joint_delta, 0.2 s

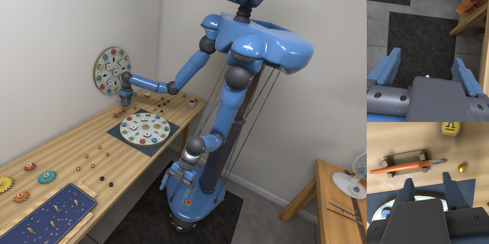R joints 12 23 80 -2 -99 26, 575 -330 79, 6 -4 -100, -63 -78 0, 52. L joints 44 -7 133 -1 -94 1, 356 487 187, 36 38 -85, 72 -70 0, 94. Torso joints 774. Base. Camera 499 886 880, -24 -76 -61, -97 19 15

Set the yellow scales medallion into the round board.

R549538431496546451500 L500500500499500500500 B500500500
